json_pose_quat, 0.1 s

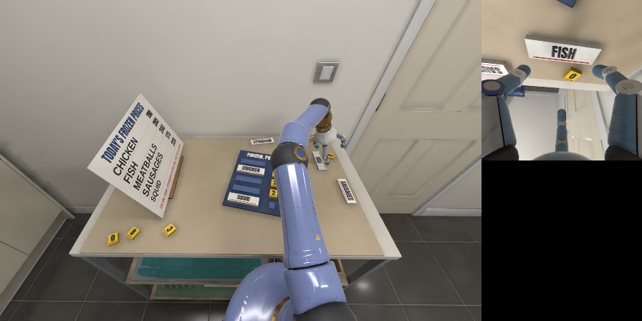R 683 -237 77, 7 -44 -90, 93 -31 22, 107, tips 0 -62 147, 53 31 147, -53 31 147. Base. Camera 21 152 682, 70 1 -71, 1 -100 0
{"arm": {"position": [0.683, -0.237, 0.077], "rotation": [0.204, 0.802, 0.552, -0.099], "gripper": 0.107, "thumb": [0.000, -0.062, 0.147], "index": [0.053, 0.031, 0.147], "middle": [-0.053, 0.031, 0.147]}, "base": [0.000, 0.000, 0.000]}

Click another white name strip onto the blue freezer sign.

{"arm": {"position": [0.683, -0.241, 0.071], "rotation": [0.208, 0.832, 0.502, -0.116], "gripper": 0.138, "thumb": [0.000, -0.078, 0.147], "index": [0.068, 0.039, 0.147], "middle": [-0.068, 0.039, 0.147]}}
